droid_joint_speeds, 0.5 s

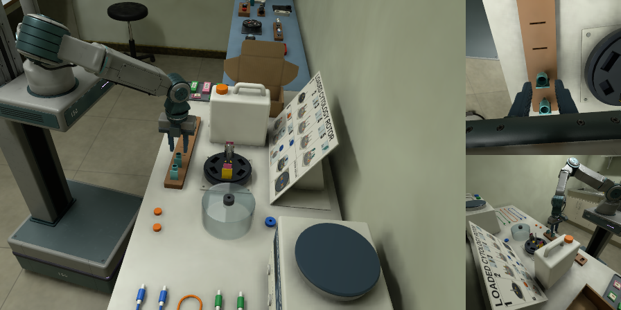R joints 52 65 62 109 108 -57 -54, 540 -67 91, 0 0 -100, 99 17 0, 33. Torso joints 582. Base. Camera 903 -927 857, -16 75 -65, 97 25 6

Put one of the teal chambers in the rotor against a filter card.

[-0.07, 0.03, -0.10, 0.01, -0.10, 0.04, 0.09, 0.70, 0.000, 0.000, 0.000, 0.000]
